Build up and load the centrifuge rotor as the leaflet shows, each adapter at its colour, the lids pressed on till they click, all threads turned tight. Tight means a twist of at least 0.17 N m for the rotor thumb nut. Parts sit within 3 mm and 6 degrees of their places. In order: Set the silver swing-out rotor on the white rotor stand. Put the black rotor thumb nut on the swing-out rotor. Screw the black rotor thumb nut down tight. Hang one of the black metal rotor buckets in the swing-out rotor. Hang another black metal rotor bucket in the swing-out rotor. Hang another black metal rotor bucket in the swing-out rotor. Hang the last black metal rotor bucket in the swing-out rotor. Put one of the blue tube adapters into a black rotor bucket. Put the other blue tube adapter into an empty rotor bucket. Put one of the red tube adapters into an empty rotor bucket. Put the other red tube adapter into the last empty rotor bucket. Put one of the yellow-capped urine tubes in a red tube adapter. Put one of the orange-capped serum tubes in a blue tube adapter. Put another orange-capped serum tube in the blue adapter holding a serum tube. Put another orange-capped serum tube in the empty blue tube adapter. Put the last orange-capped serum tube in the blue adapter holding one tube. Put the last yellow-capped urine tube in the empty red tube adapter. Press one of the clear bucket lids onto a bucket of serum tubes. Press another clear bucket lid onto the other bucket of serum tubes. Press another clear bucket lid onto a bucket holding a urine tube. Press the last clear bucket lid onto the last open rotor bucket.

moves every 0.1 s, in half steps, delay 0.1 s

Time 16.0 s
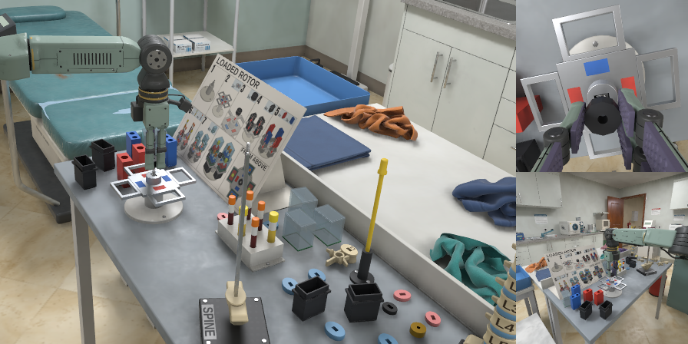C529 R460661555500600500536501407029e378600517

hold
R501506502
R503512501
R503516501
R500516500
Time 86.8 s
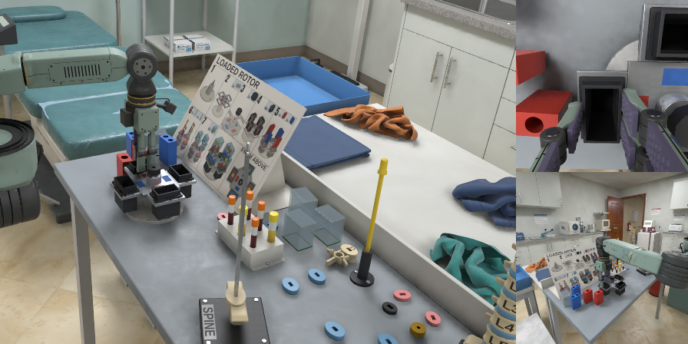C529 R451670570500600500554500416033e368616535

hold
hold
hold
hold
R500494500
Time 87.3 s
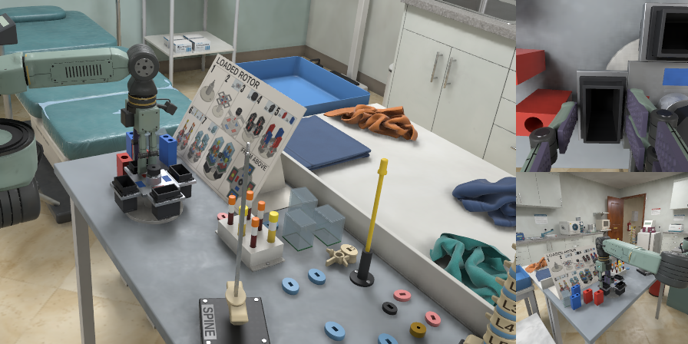C529 R451671570499600499554500416045e369616536

R500482500
R497470514500500500519
R490464540500502500500
R483466569500504500500
R476474591502506499500
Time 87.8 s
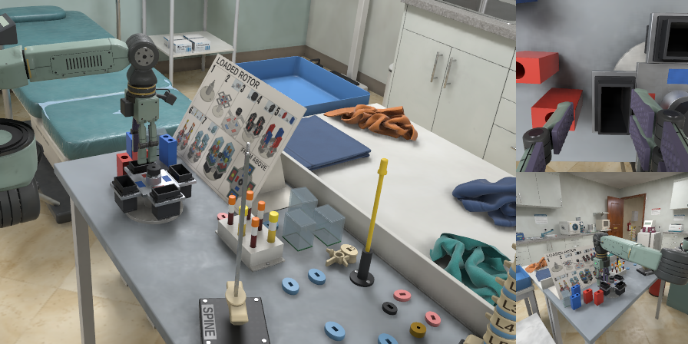C529 R450665575499600499554500416056e369614536

R476484596502506499500
R479492586500506500500
R481494581500506500500
R479496582502506499500
R479500586502506499500
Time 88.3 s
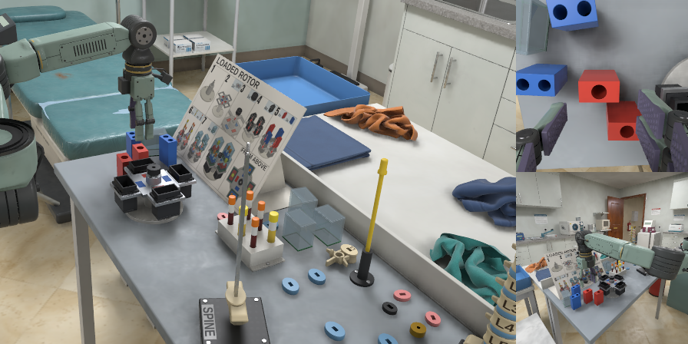C529 R445661597500600499549499413064e376613539

R479506586502506499500
R483514571503504501500
R487518548
R494516522503502501500
R497510508
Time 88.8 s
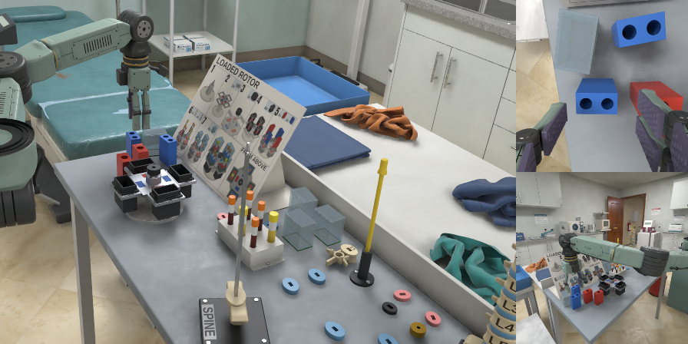C529 R440663614500600499546499411064e386615543

hold
hold
hold
R497508499
R495520498
R492536497
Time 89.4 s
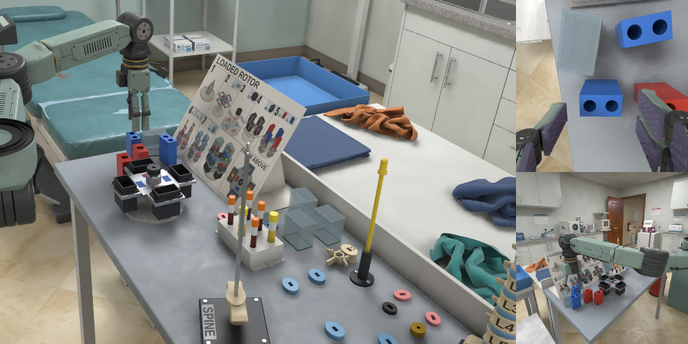C529 R440665614500600500546500411064e386616543

R492544497500500500491
R495540498
R497530499
R500516500
hold
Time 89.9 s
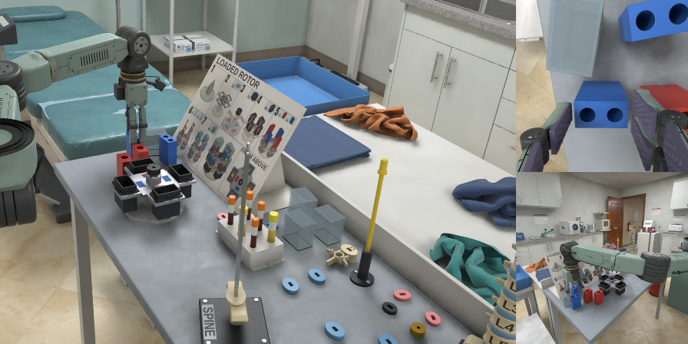C529 R438674614500600500546500411055e383620543

hold
R500500500500500500488
hold
hold
hold
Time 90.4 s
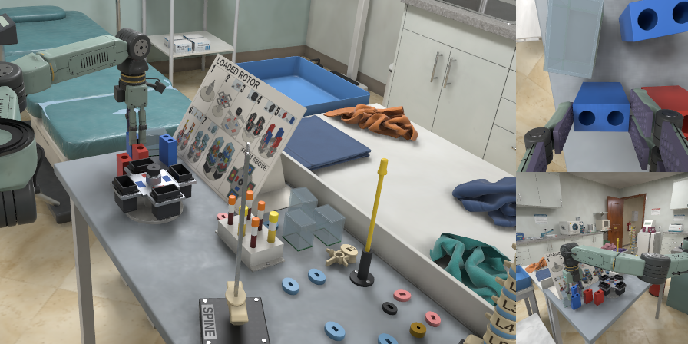C529 R438674614500600500546500411048e383620543

R500500500500500500491
hold
hold
hold
hold
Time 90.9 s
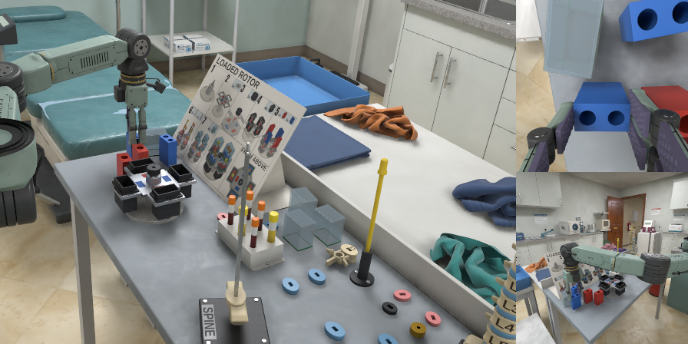C529 R438674614500600500546500411047e383620543

hold
R498486501
R498466501
R499434498
R502410495500498500500
R510394487500496500500
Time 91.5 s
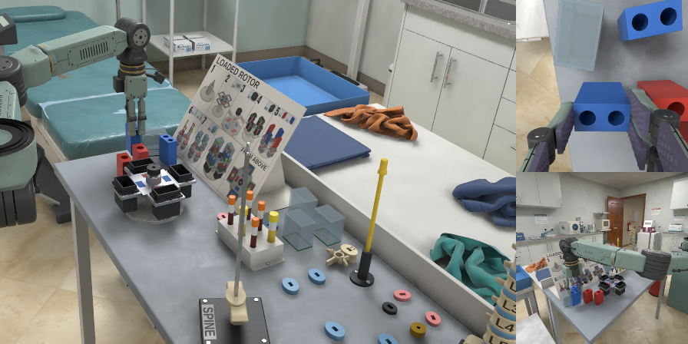C529 R438665614500600500546500411047e384617542

R519392477500496500500
R534408456500496500500
R549430435500496500500
R562464417498496501500
R569488408498496501500
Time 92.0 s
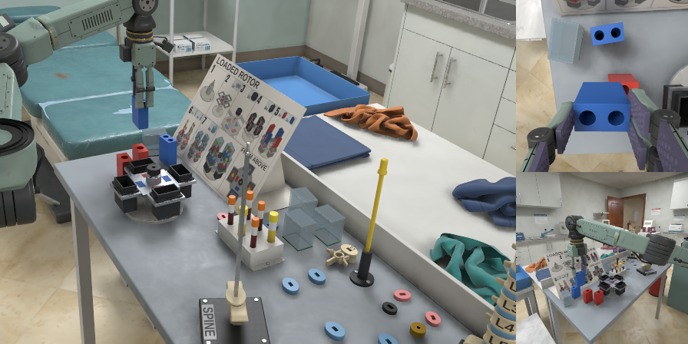C529 R446643603500600501549501413047e385605540

R572504405497494499500
R572506405499494498500e500500500
R572506405e510502504
R572508405497496499500
R569512410497496499500
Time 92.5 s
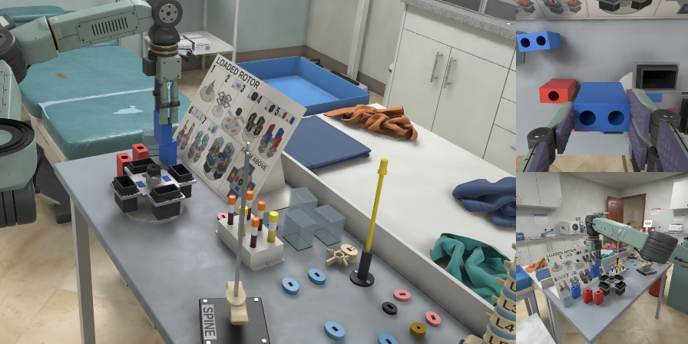C529 R464643579500600501552501415047e385603539

R560518420498496501500
R542522444
R522524470499498498500
R507518491
hold
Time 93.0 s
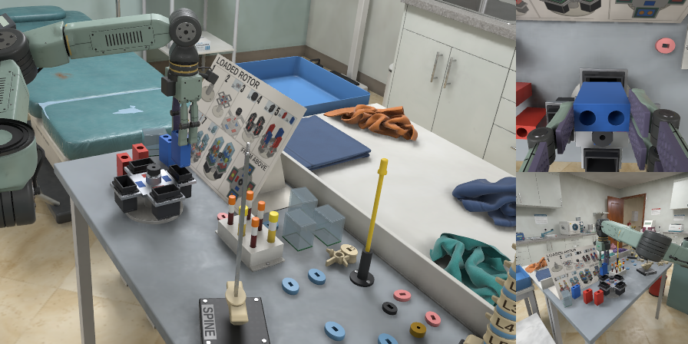C529 R475648565500600500555500416047e390603541

hold
hold
R500508500501502502500
R502516499499504503500
R502524499499504503500
R500528500
